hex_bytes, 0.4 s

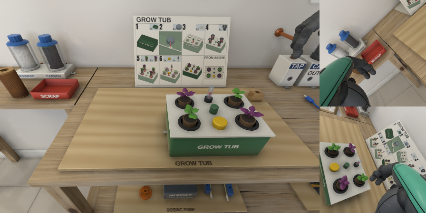R 304 105 276, 1 100 2, -69 -1 72, 70, tips 15 4 124, 24 89 126, 6 89 125, -10 40 66, -21 39 59. L -415 158 246, -1 100 0, -7 0 -100, 68, tips 15 -5 124, 24 -88 126, 6 -88 125, -10 -40 66, -22 -39 59. Base. Head -6 29. Camera 390, 1 63 77, 100 -2 0

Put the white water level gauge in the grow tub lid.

done
